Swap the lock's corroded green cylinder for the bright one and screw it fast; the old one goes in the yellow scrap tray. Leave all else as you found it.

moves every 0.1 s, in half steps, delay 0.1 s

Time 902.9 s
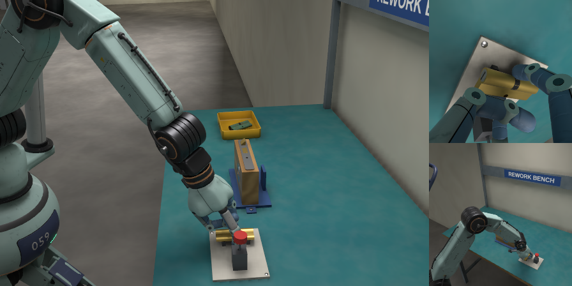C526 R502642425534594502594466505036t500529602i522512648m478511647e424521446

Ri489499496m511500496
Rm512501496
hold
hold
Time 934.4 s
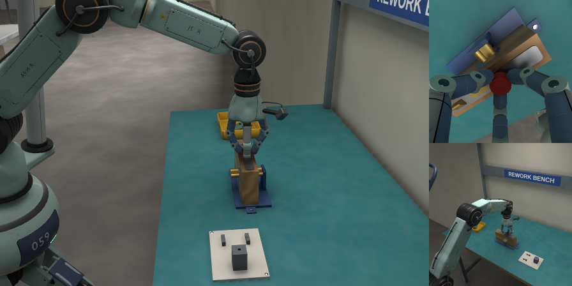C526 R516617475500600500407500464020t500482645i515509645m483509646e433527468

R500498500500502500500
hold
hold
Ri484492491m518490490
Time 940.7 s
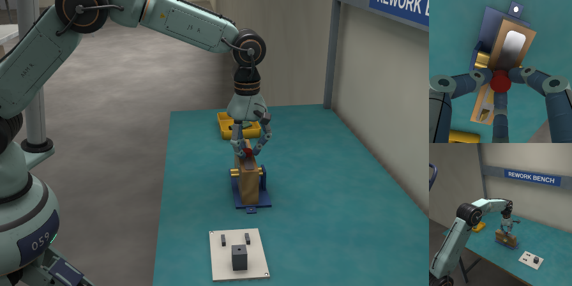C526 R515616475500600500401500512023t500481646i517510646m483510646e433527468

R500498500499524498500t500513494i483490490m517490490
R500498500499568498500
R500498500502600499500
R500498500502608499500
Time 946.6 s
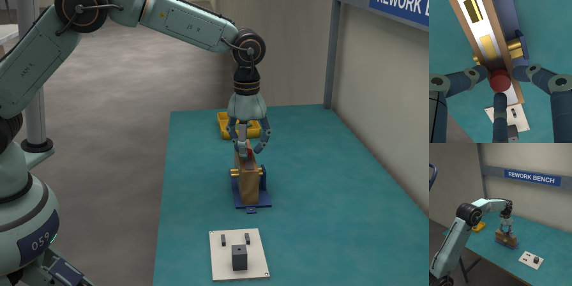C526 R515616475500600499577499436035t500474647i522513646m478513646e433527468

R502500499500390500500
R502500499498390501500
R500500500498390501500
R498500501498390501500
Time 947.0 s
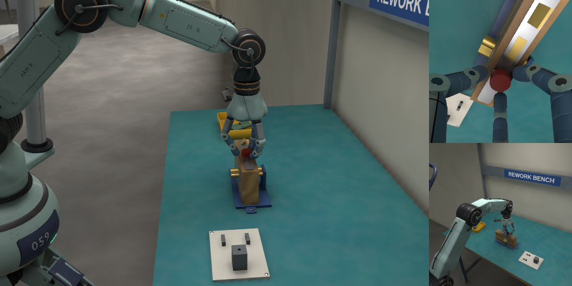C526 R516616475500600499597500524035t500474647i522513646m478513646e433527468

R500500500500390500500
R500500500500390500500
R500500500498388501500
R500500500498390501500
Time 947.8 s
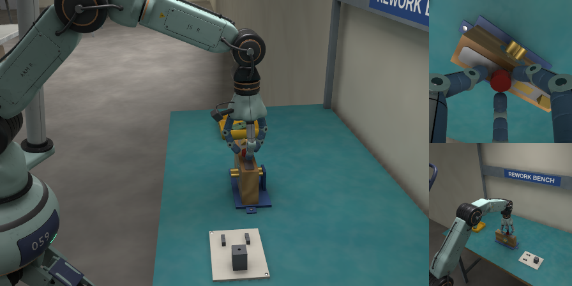C526 R515616475500600500467500594035t500474647i522513646m478513646e433527468

R500500500500390500500
R500500500500390500500
R500500500500390500500
R500500500500416500500
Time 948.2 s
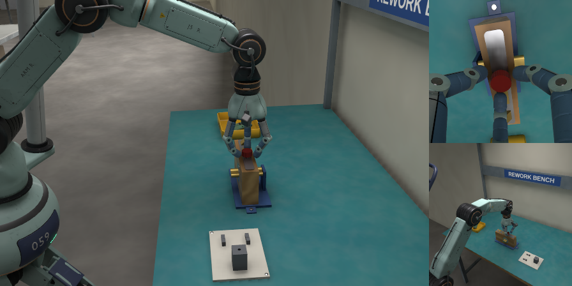C526 R515616475500600500413500549035t500474647i522513646m478513646e433527468

R500500500500460500500
R500500500500490500500
hold
hold
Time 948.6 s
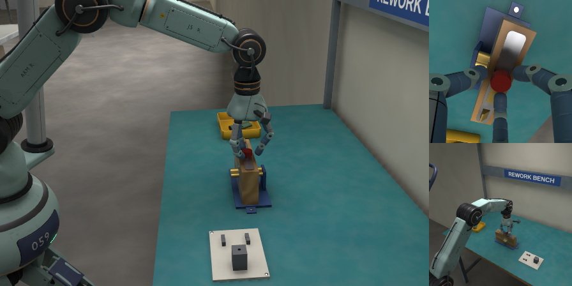C526 R516616475500600500401500512035t500474647i522513646m478513646e433527468

hold
hold
R500502500
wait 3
Rt500505500i497498500m504498500
hold
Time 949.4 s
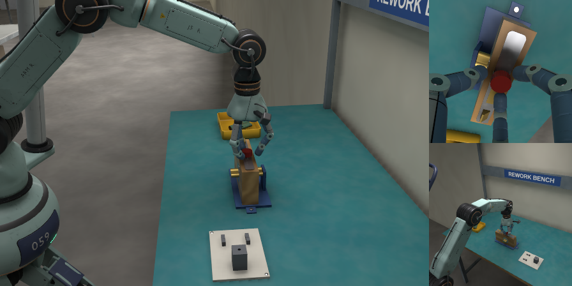C526 R516616475500600500401500512035t500474647i522513646m478513646e433527468

Rt500505500i497498501
Rt500504500i497498500m504498500
Rt500501500i498499500m501499500
Rt500505498i495497498m505497498
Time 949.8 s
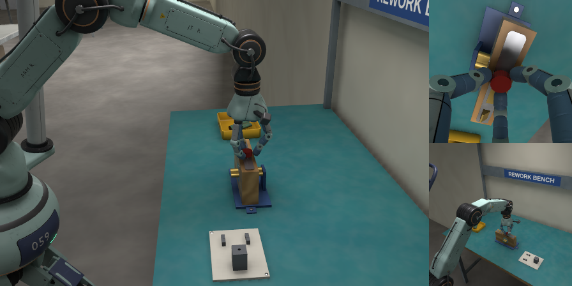C526 R516616475500600500401500512025t500480647i518510647m482510646e433527468

Rt500510495i488493494m512493494
Rt500511495i487493493m513493493
R500500500500524500500m513493494
R500498500500568500500i487493494m513493494
R500498500500598500500t500510496
R500498500500610500500i486493493m514492493
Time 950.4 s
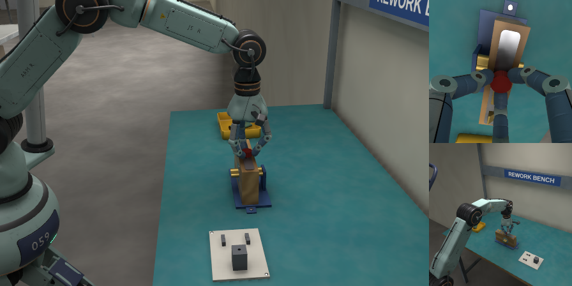C526 R516617475500600500406500535021t500482646i517509646m484509646e433527468

R500500500500610500500t500512494i483492491m515490491
R500500500500610500500t500513494i482491490m516489491
R500498500500610500500
R500498500502610499500
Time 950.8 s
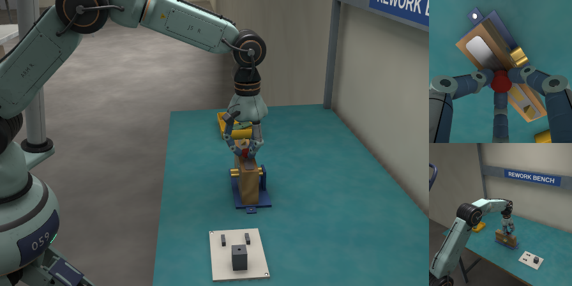C526 R516617475500600500462500593020t500483646i517509646m484509646e433527468

R500500500502610499500
R500500500500610500500
R501498502500610500500
R501498502500612500500
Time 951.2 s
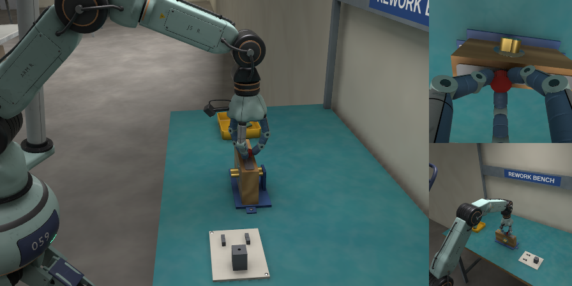C526 R515617475500600500542500591020t500483646i517509646m485509646e433527468

R500500500502610499500
R500500500502610499500
R501498502500610500500
R503500500500610500500
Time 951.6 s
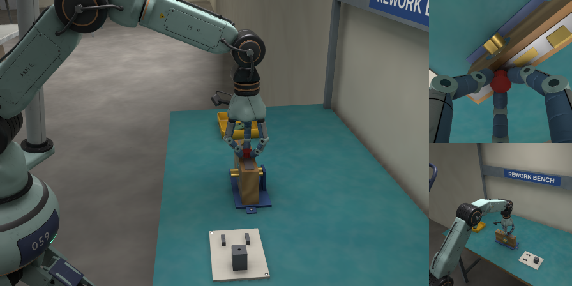C526 R515617475500600500598500519020t500482646i516508646m484509646e433527468

R502500499502610499500t500514493i482493490m516490490
R502500499502610499500
R502500499500610500500
R502498499500612500500
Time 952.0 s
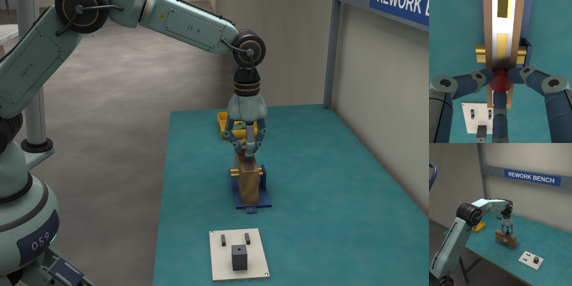C526 R515617475500600500586500450020t500482646i516508646m484508646e433527468

R502498499499610498500
R502500499500610497500
R502500499502610499500
R502498499500610500500
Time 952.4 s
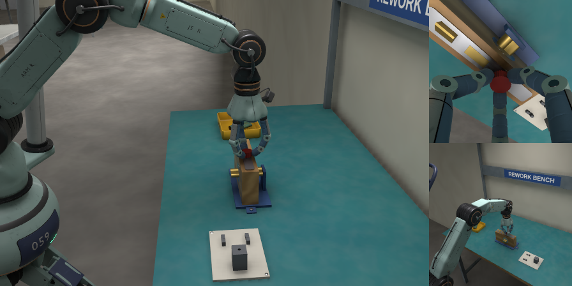C526 R515617475500600499521499402020t500483646i516509646m484508646e433527468

R502498499500610500500
R502500499499610498500
R499498498499610498500m518491490
R500498500502610499500
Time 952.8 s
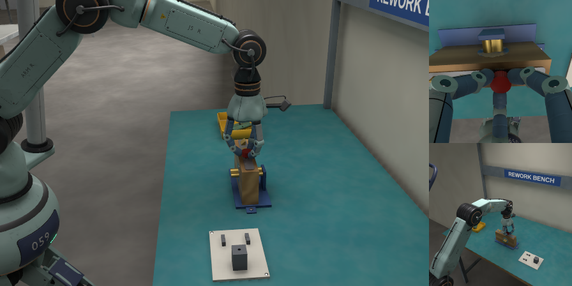C526 R516617475500600500442500419020t500483646i515509646m483509646e433527468

R500500500502584499500
R499498498500542500500
hold
hold
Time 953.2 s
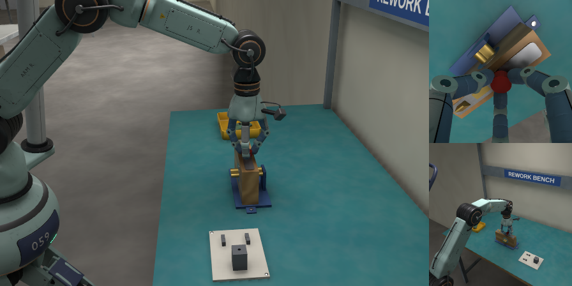C526 R516617475500600500406500465020t500483646i516509646m484509646e433527468

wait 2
Rt500507497i491496496m509495496
Rt500499500i499500500m501500500
Rt500498500i502501500m498501500
R500500500t500496500i503502500m497502500
Rt500495500i505503500m496503500
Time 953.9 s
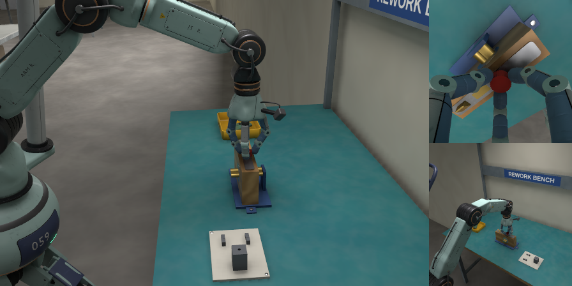C526 R515617475500600500406500466024t500481646i517510646m482510646e433527468

Rt500495500m496503500
hold
hold
R500500500500478500500
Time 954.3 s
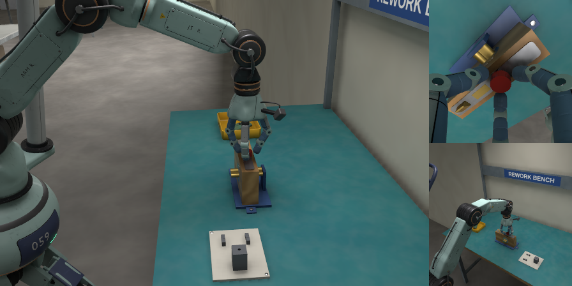C526 R516617475500600500406500466035t500475646i522513646m478513646e433527468

R500500500500438500500t500499500
R500500500500412500500
R500500500500404500500
R500500500498400501500
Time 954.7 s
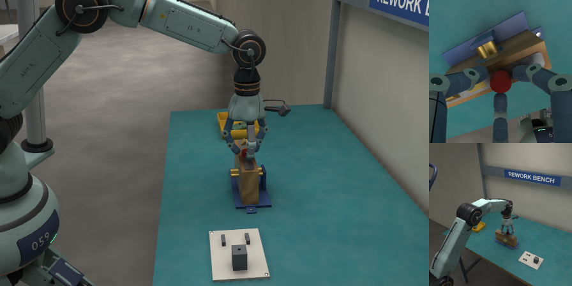C526 R516617475500600500426500432036t500474646i522513646m478513646e433527468

R500500500498400501500
R500500500500402500500
R500500500500402500500
R500500500500402500500
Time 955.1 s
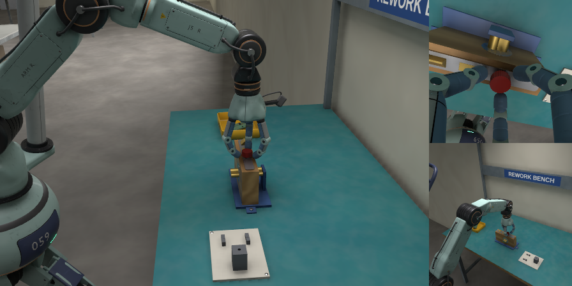C526 R516617475500600499501499400036t500474646i522513646m477513646e433527468

R500500500500402500500
R500500500500402500500
R500500500500402500500
R500500500498402501500
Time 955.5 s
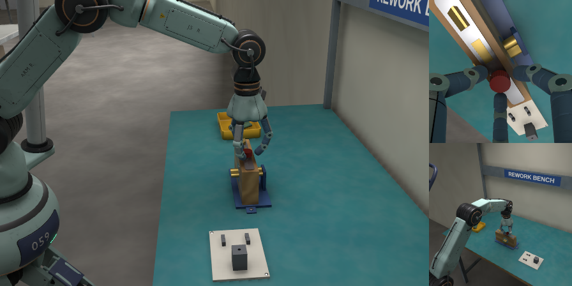C526 R515617475500600500561500421036t500474646i522513646m477513646e433527468

R502500499498402501500
R500500500500402500500
R500500500500402500500
R500500500498402501500
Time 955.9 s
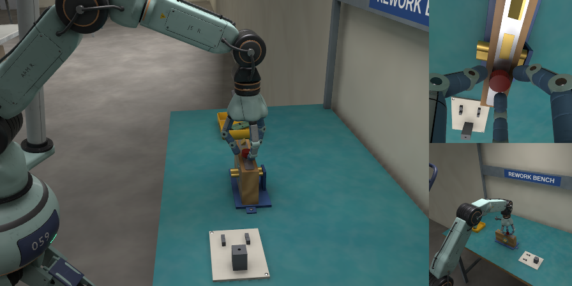C526 R516617475500600500599500483036t500474646i522513646m477513646e433527468

R500500500498400501500
R500500500500424500500
R500500500500464500500
R500500500500490500500
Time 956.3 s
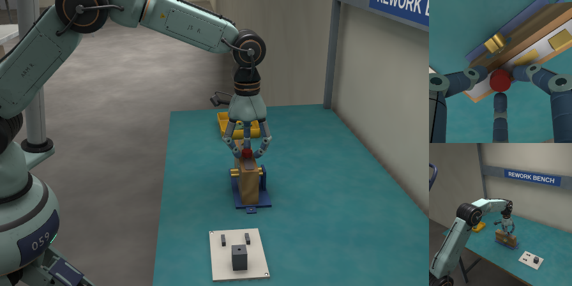C526 R516617475500600500586500551036t500474646i522513646m477513646e433527468

hold
hold
Rt500504500i496498500m504498500
hold
Rt500504500
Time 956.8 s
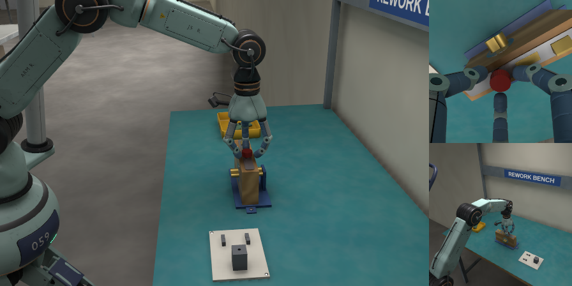C526 R516617475500600500585500553034t500475646i521512646m478513646e433527468

Rt500504500i496498500m504498500
Rt500504500i497498500m504498500
Rt500501500i498498499m503498499
Rt500506497i492495496m508495496
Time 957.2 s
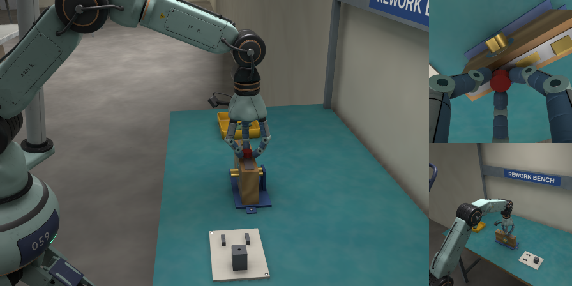C526 R516617475500600500585500553024t500480646i517510647m483510646e433527468

Rt500511495i486492492m513492493
R500500500500520500500t500511495i485491492m513492493
R500500500500554500500t500508496i489493494m510494495
R500498500500580500500
R500498500500586500500
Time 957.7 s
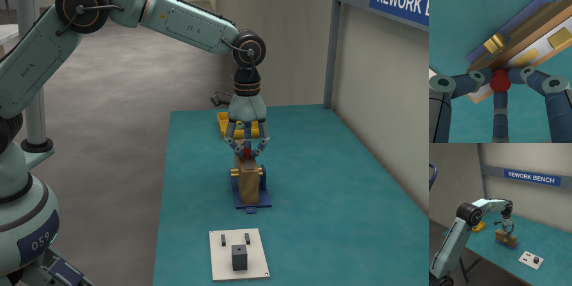C526 R516617475500600499593500536021t500481646i516509646m485509645e433527468

R500500500502588499500t500509496i488493494m510494494
R500500500502588499500t500511495i486493492m512493493
R500498500500588500500t500512494i484492491m514492492
R500498500500588500500t500513494i484491491m514491492
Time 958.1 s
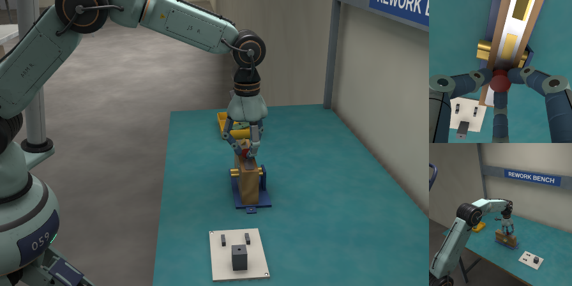C526 R516617475500600500593500463021t500481645i516509645m485509645e433527468

R500498500502568499500
R501498502502532499500
R501498502500508500500t500511495i487492493m512493493
Rt500509496i489493494m510494494
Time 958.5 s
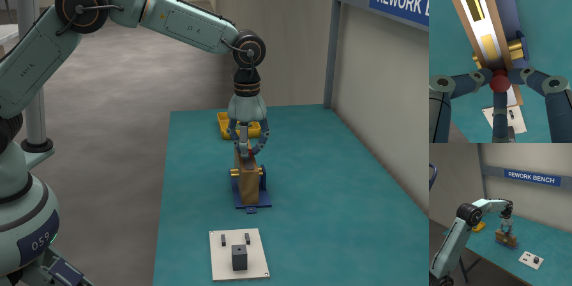C526 R515617475500600500572500431020t500481645i515509645m485508645e433527468

Rt500511495i487492493m512493493
R500498500500504500500t500519490i477486485m523487485
R500498500500514500500t500529482i467480472m533481473
R501498502500520500500t500527483i468481474m531482475
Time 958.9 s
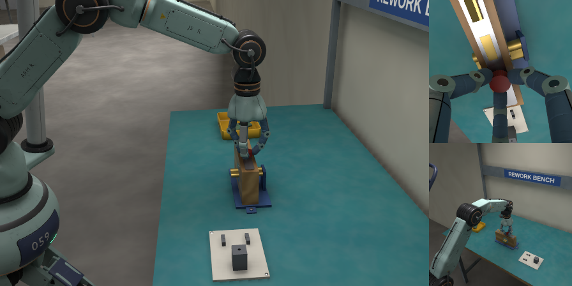C526 R515617475500600500571500429020t500481645i515509645m485508645e433527468

R501498502500522500500t500522488i474484481m526486482
R501498502499522498500t500525485i471482477m529484478
R501498502499520498500t500527483i468480473m532482474
R501498502500518500500t500529482i466479471m533481472
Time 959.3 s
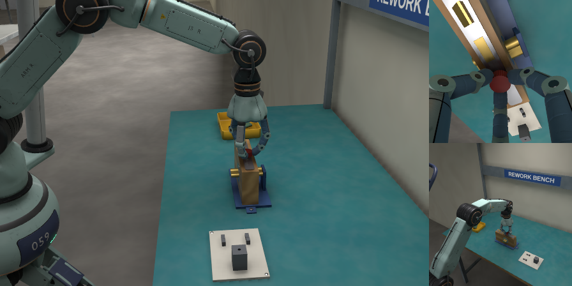C526 R515617475500600499558499419019t500482645i515509645m485508645e433527468

R501498502502518499500
R501498502502518499500
R501498502500518500500
R503498500500520500500
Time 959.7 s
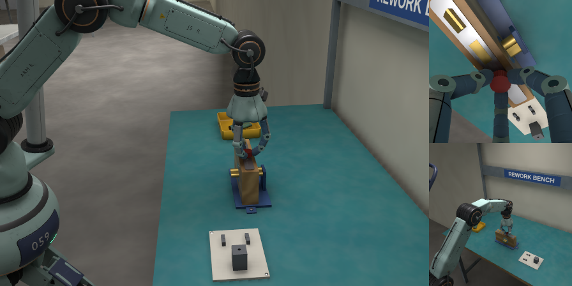C526 R515617475500600500547500412019t500482645i515508645m486509645e433527468

R503498500500520500500
R503498500500518500500i465481471m531478472
R503498500500518500500
R501498502500518500500
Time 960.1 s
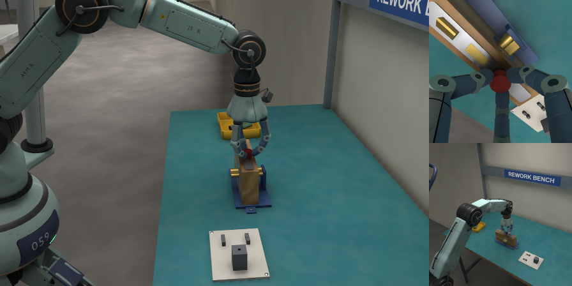C526 R515617475500600500534500406019t500482645i516507645m487510645e433527468

R501498502500518500500i464483471m530477473
R503498500499518498500
R503498500499516498500
R503498500502514499500
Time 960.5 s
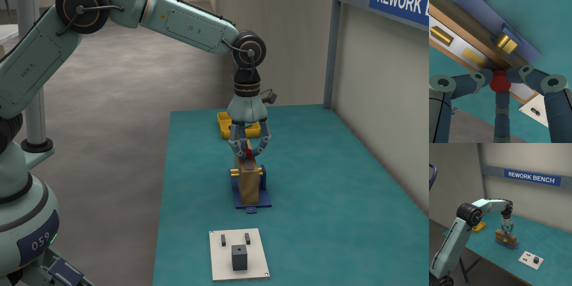C526 R515617475500600499521499402019t500482645i516506645m487511645e433527468

R503498500502514499500i463484471m529475473
R503498500500516500500
R503498500500516500500
R503498500500514500500
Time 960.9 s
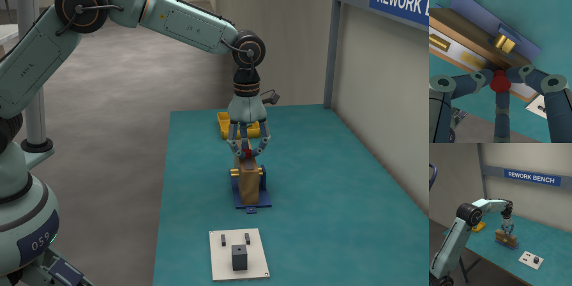C526 R515617475500600500510500401019t500482645i516506645m487511645e433527468

R503498500500514500500i463485471m528474473
R503498500499512498500
Ri462486470m528473472
hold
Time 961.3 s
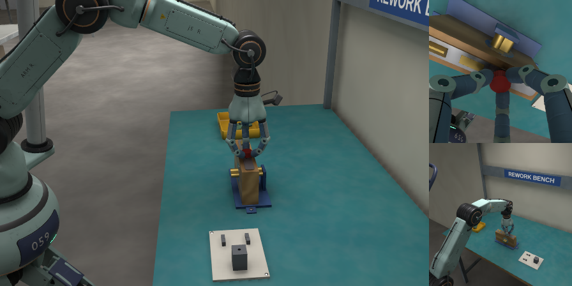C526 R515617475500600499501499400019t500482645i516506645m487511645e433527468

hold
R503498500500508500500
R503498500500514500500
Ri462487470m528472472
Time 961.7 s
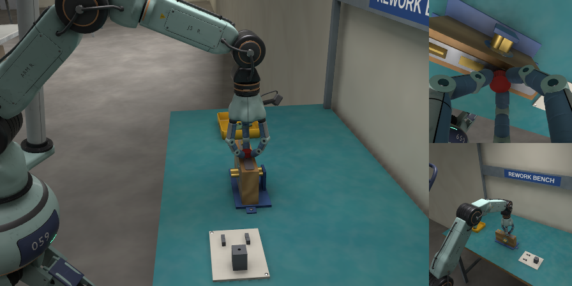C526 R515617475500600499499499400019t500482645i516507645m487511645e433527468

hold
hold
R501498502500508500500
R501498502502514499500t501528482i462488471m527471472
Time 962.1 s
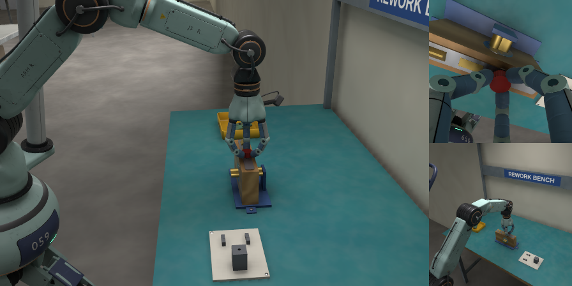C526 R515617475500600499495499400019t500482645i516507645m487511645e433527468

R503498500502512499500
hold
hold
Rt501522487i469488478m524476478
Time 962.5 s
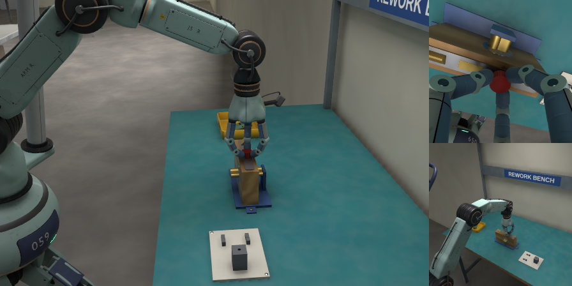C526 R515617475500600500489500401019t500482645i516506645m487511645e433527468

Rt500508496i488497495m508491495
Rt500499500i501501500m499500500
Rt500497500i502502500m497501500
Rt500495500i504503500m496501500
Rt500492501i507506501m492501501
Rt500494501i505505501m491501501
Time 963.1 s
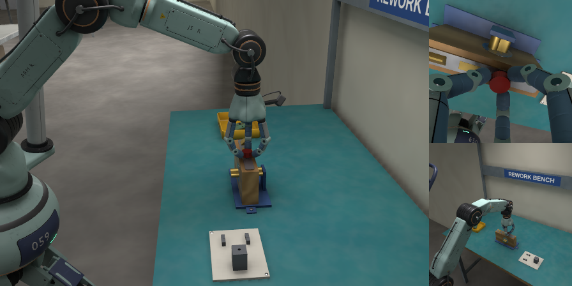C526 R516617475500600500488500401028t500477645i519508645m483514645e433527468

Ri503504501m494501501
hold
hold
R500486500t500493500i506504500m494503500
